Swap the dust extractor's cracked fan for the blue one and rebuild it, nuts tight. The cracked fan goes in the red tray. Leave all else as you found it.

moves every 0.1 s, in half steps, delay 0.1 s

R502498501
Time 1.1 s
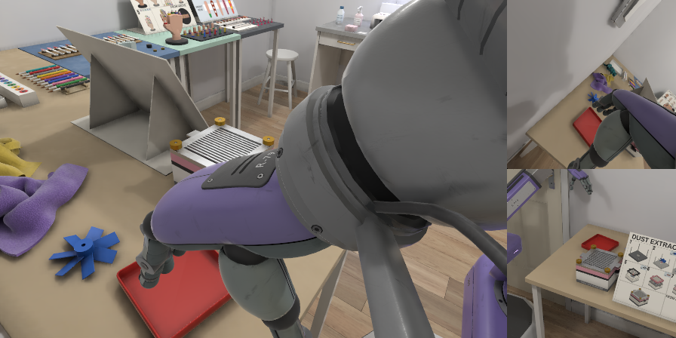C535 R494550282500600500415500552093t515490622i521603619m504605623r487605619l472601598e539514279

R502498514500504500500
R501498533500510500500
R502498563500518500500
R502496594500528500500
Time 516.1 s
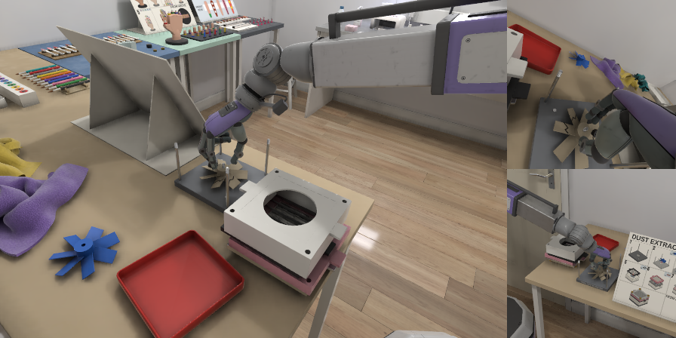C535 R487597397501600499402501481032t515524622i523570623m506571623r491531578l482532570e533540392

R502496499504594502500
R501498497503594501500
R499498498503592501500
R500496500503594501500
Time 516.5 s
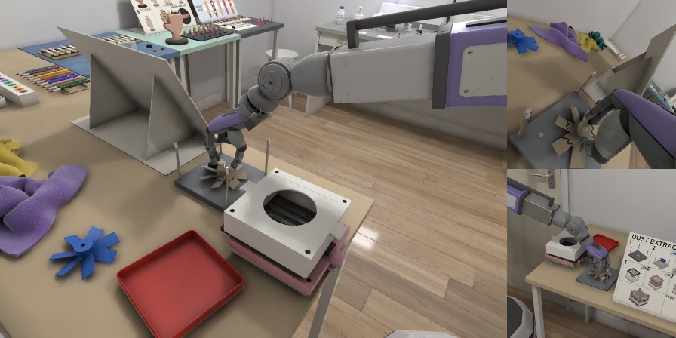C535 R487597396501600498413501550032t515524622i523570623m506571623r491531578l482532570e534540375

R500496500504600500500
R500498500503604498500
R500498500503606498500
R501496502503606498500
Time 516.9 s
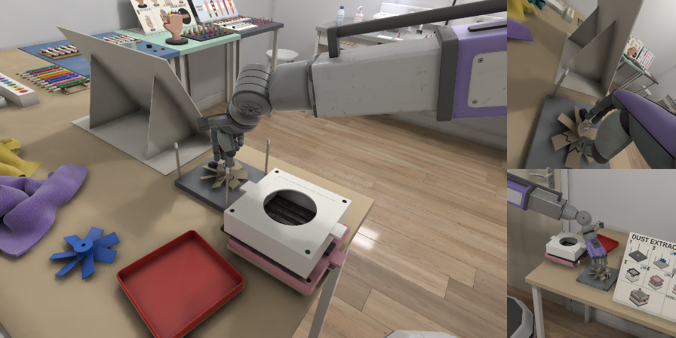C535 R487597396500600498468501595032t515524622i523570623m506571623r491531578l482532570e522540363

R501496502502608499500
R500498500501606497500
R500500500501606497500
R501498502501608497500
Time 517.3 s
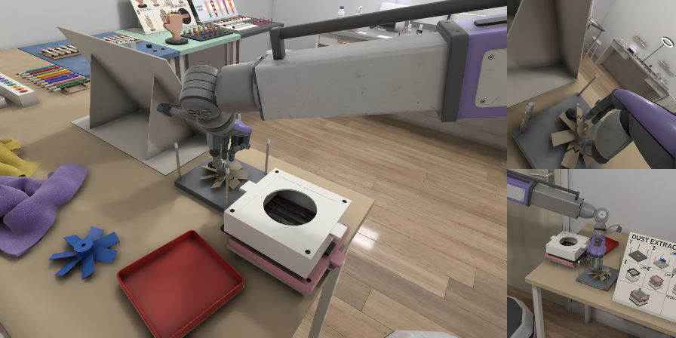C535 R487597396499600499543501590032t515524622i523570623m506571623r491531578l482532570e502541362

R501498502499606498500
R501498502499586498500
R500498500498546497500
R503496501498514497500
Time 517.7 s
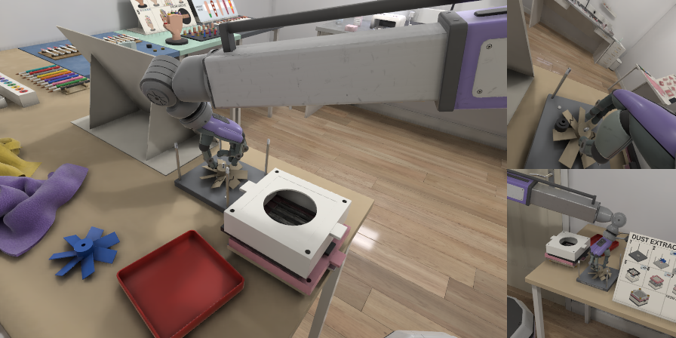C535 R487597396499600501594501535032t515524622i523570623m506571623r491531578l482532570e485542375

hold
hold
Rt500503500i500495500m500497500
Rt500505500i500493500m500495500
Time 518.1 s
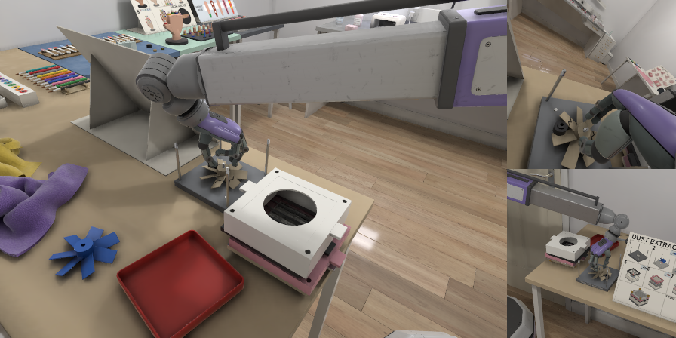C535 R487597396500600500594500533030t515525622i523570623m506570623r491531578l482532570e485542375

Ri500493500m500495500
Rt500504500i500493499m500495500
Rt500503500i500494499m500495500
Rt500503500i500495499m500495500
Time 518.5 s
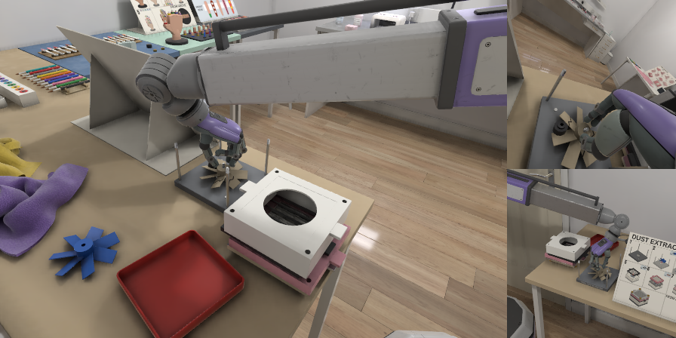C535 R487597396501600500594500533019t515529622i523562623m506565623r491531578l482532570e485542375

Rt500504500i500497499m500495500
Rt500504500i500496499m500495500
Rt500504500m500495500
Rt500504501i500502501m500495500
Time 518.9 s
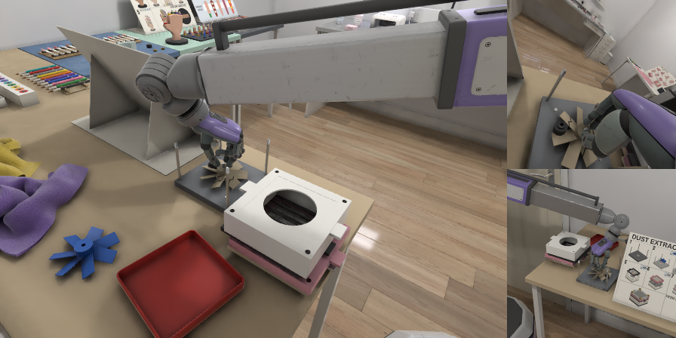C535 R487597396501600500594500533009t515534622i523556621m506558623r491531578l482532570e485542375

Rt500504501i500502501m500495500
Rt500505500i500498500m500495500
Rt500506500
Rt499506500i500496499
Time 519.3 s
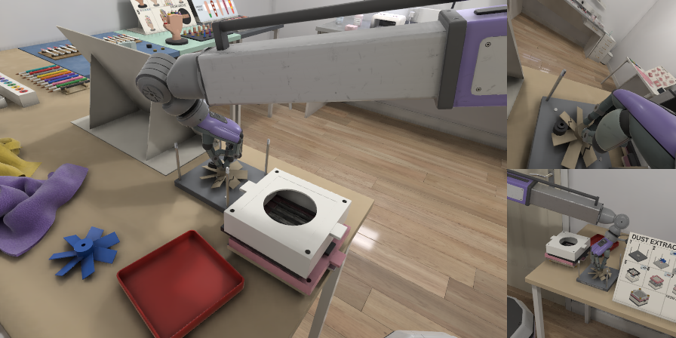C535 R487597396501600500594500533001t516538623i524556622m506552623r491531578l482532570e485542375

R503498501501480502500t500504498i500499500m500498499
R503500501501440502500t501511495i499497499m499494497r500499497l501500498
R504498500500408500500t502518491i498493498m499491495r500499496l501499496
R504498500500396500500t502520489i498492497m499490494r500499496l502499496
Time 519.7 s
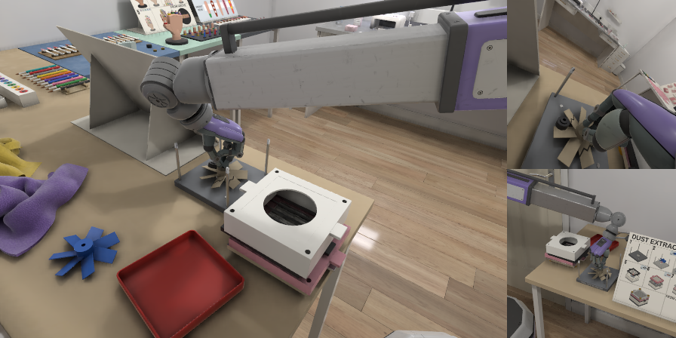C535 R487597396500600500576500566000t516542622i523552620m506547621r492531576l482532568e491541368

R505498501500392500500t502520490m499493496r500499496l502499496
R507496503501392502500i499495498r500499496l502500496
R507496503501394502500r500499496l501499496
R507498503501394502500t501512495i500498499m501500501r500499496l501499496
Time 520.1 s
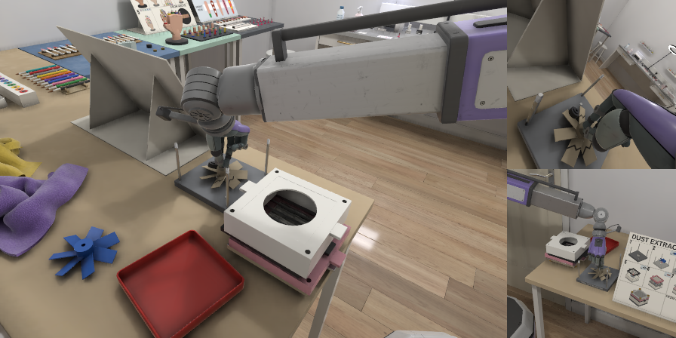C535 R487597396501600499507501600000t516544621i523551620m504543618r492529572l484531563e511540361

R505498504501392502500t500506498i500499500m502503503r500499496l500500497
R505498504499392503500t499505498i500499500m502504502r500500497l500501500
R505498504499396503500t499505498i500499500m501502501r500501499l500501503
R505498504500404504500
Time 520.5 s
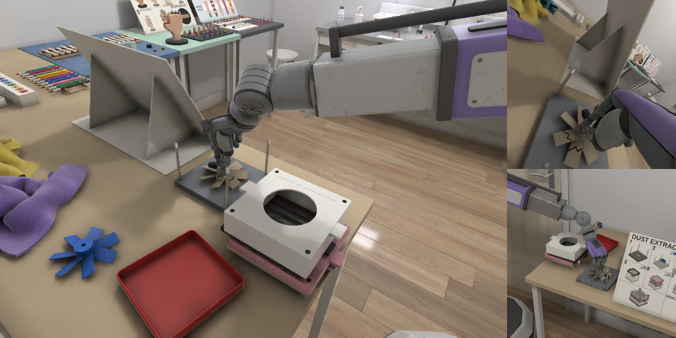C535 R487597396502600499442502582000t517543621i523553621m506545620r492529569l483531560e525540365

R503498505500408504500r500501501l500500504
R503498505499410503500
R500498504498410501500t498506498
R500498504498404501500
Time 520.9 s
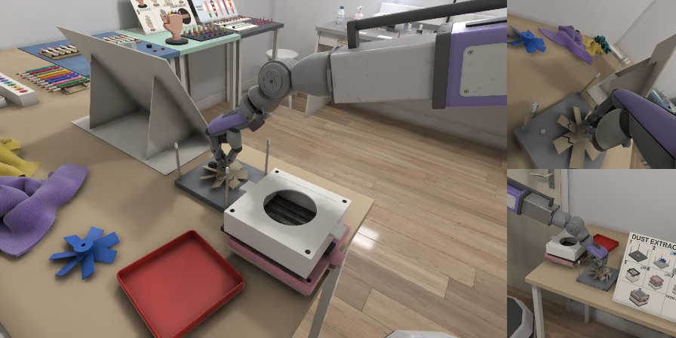C535 R487597396501600500404501528000t517543621i524553621m506545620r492530571l483531564e535540377

R500498504497398502500
R499498503497394502500
R498498504497392502500i499498499
R498500504498392501500m500501501
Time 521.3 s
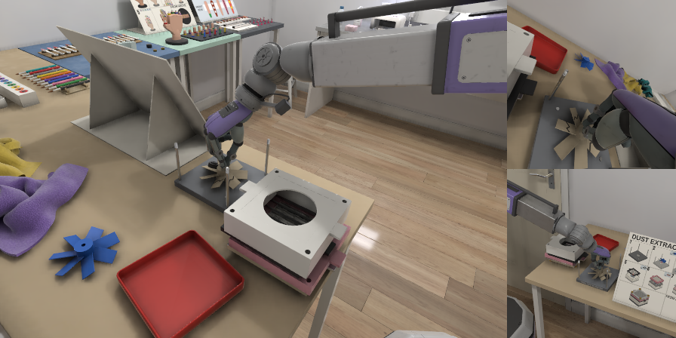C535 R487597396501600501411501455000t517543621i524553621m506545620r492530572l483531564e531540395

R499500503498392501500
R498500501497392499500
R498500501496392498500
R498498501499394498500
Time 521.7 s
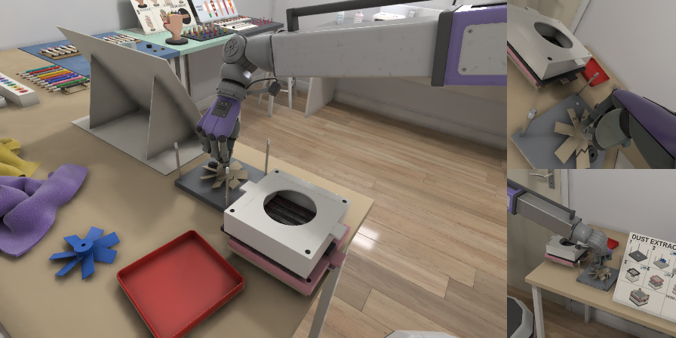C535 R487597396499600501469501405000t517544621i524554621m506545621r492530572l483531564e515541408

R497500499499394498500
R499496498499424498500
R499490498499464498500
R499484498
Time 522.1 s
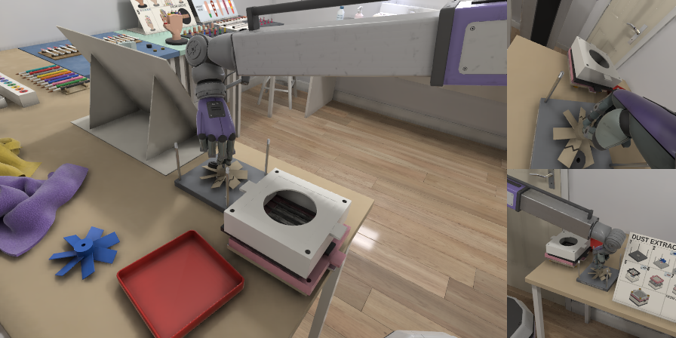C535 R487597397499600501530501405000t517544621i524554621m506545621r492530572l483531564e497541409

R500480500t499506498i499496499m500501500
R503480501t499507497
R503482501t499508497i499495499m500500499r500500498l501500500
R502486499t500508496i499494498m500499499r500499497l501500499
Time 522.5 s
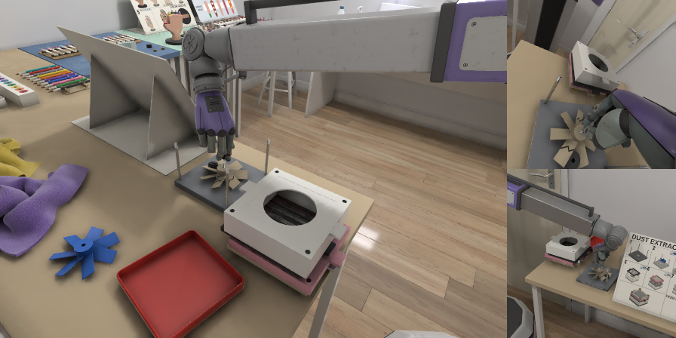C535 R487593396500600500531500405000t517545621i524554621m506546621r492530571l483531564e496538408

Rt500508496r500499496l501500498
Rt499501499i499498499m500503501r500499496l501500497
Rt499500500i499499500l501501499
R503498501r499500499l500501501
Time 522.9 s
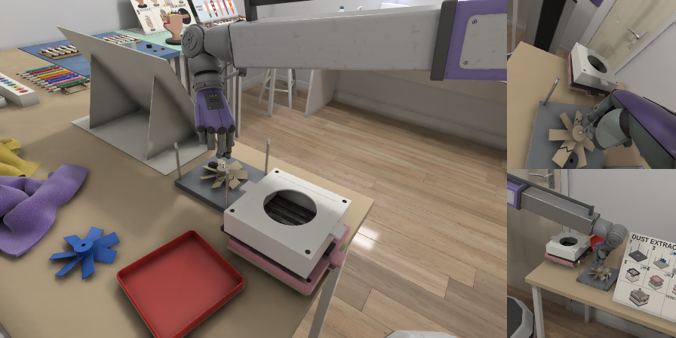C535 R487592396500600500531500405000t517545621i524554621m506547621r492529569l483530561e496537408

Rt499497500i500501500m500506502r499501501
Rt498487501i501510502m500516503r499500503l500500502
Rt498478501i501516502m500523502r500500506l500500506
Rt499479501i500517501m500521501r500500506l500500506
Ri499511500l500500505
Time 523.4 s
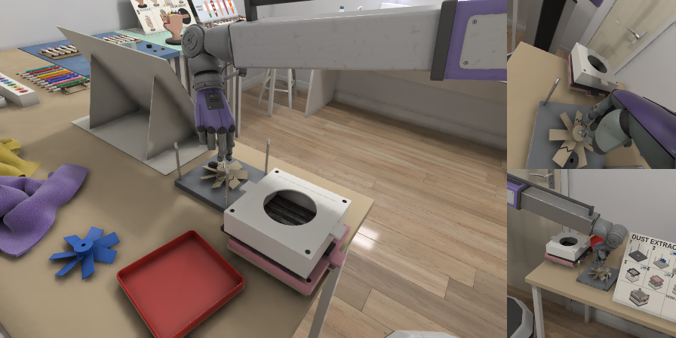C535 R487592396500600500531500405013t515534622i525563623m506561623r492529572l483531563e496537408

Rt500495500i499505499m501505500r500501503l500500504
Rl500501502
Ri500500499r500501501l500501502
hold
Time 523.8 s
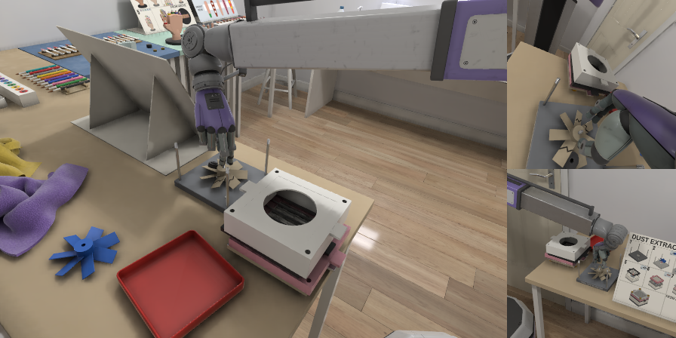C535 R487592396500600500531500405037t515521622i524574623m507573623r492530577l482531569e496537408

Rl500501502
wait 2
R503504501
R503512501
R503518501
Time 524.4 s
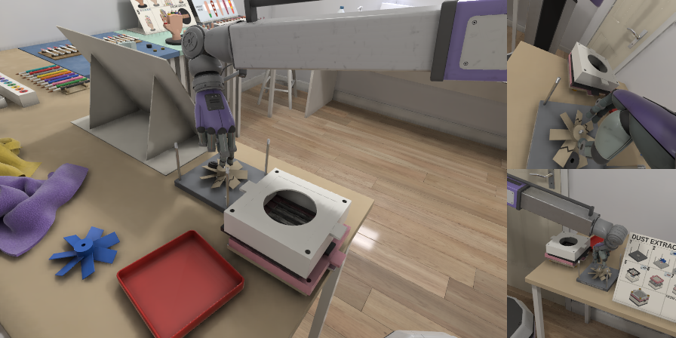C535 R487593396500600500531500405037t515521622i524573623m507573623r492531578l482532570e496538408

R502520499
R502514499
R502508499
R503502501
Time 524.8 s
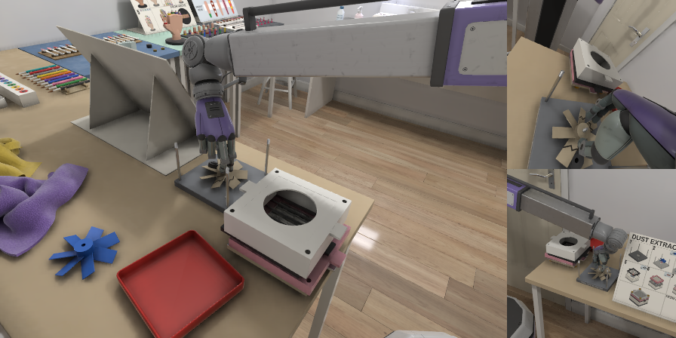C535 R487597396500600500531500405037t515521622i524573623m507573623r492531578l482532570e496541408

hold
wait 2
R502496499500504500500t500503500i500497500m500497500
R502494499500514500500t500504499i500499500m500497499
R503496501500548500500t501511497i500496499m499494498r500499497l501500498
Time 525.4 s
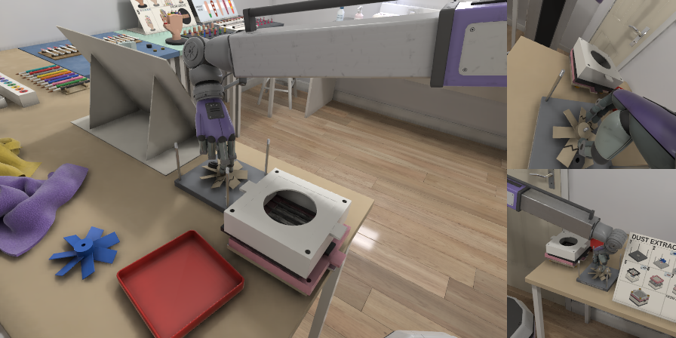C535 R487597396500600500530500405036t515522622i524573623m507573623r492531578l482532570e496542408

R503498501500584500500t500501500i500499500m500499500r499500500l500500501
R504498500498602501500t500505500i500497500m500497500r500500499l501500500
R504498500499606503500t499496502i500502501m500502501r500501501l500500502
R503498501501606502500i500501500
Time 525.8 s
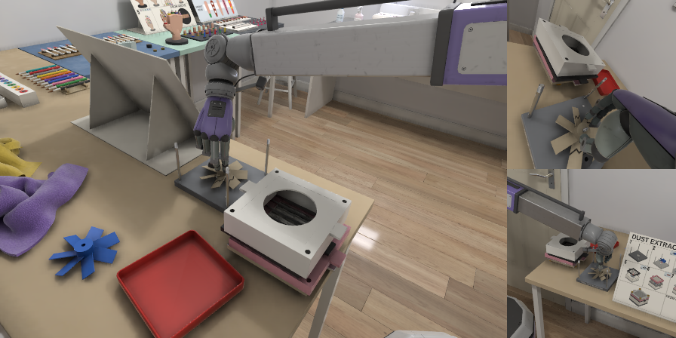C535 R487597396501600500479500402027t516527621i524570623m506569623r491531578l482532570e509541410

R503496501501606502500i500501500
R503496501501608502500t500498500
R503496498501608502500
R503498498501608502500
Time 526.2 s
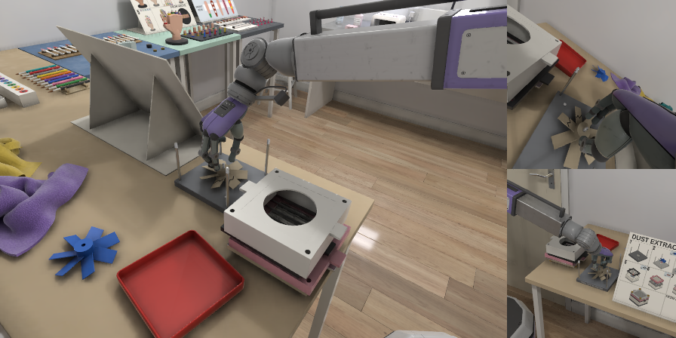C535 R487597397501600500417501445031t515525622i524571623m506570623r492532578l482532571e527540401

R502498499502606503500
R502496499504600502500
R502496499503596501500
R502498499503594501500
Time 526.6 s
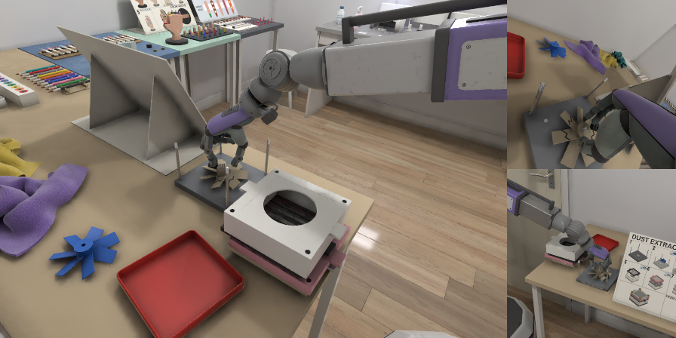C535 R487597397501600499402501517031t515524622i524571623m506570623r492532578l482532571e535540383

R499498498503592501500
R499498498503594501500
R500496500504602500500
R501496502503604498500
